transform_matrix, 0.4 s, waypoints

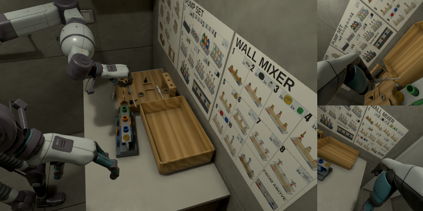R 613 -354 1210, 0 0 -100, 100 0 0, 119, tips 21 -14 152, 30 130 154, 6 130 154. L 713 157 1114, 27 43 -86, -93 -14 -35, 0, tips 22 -43 154, 24 -70 155, 9 -56 78. Camera 765 -637 1711, 10 72 -69, 99 -11 2
right matrix: -0.001 1.000 0.005 0.613 1.000 0.001 0.000 -0.354 0.000 0.005 -1.000 1.210; gripper: 0.119; thumb: 0.021 -0.014 0.152; index: 0.030 0.130 0.154; middle: 0.006 0.130 0.154
left matrix: 0.268 -0.926 0.266 0.713 -0.895 -0.136 0.426 0.157 -0.358 -0.352 -0.865 1.114; gripper: 0.000; thumb: 0.022 -0.043 0.154; index: 0.024 -0.070 0.155; middle: 0.009 -0.056 0.078

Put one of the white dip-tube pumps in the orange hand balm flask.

right matrix: -0.001 1.000 0.006 0.613 1.000 0.001 0.002 -0.354 0.002 0.006 -1.000 1.210; middle: 0.006 0.130 0.155
left matrix: -0.010 -0.944 0.329 0.703 -0.754 0.224 0.618 0.071 -0.657 -0.242 -0.714 1.150; thumb: 0.023 -0.052 0.151; index: 0.025 -0.061 0.152; middle: 0.009 -0.056 0.079
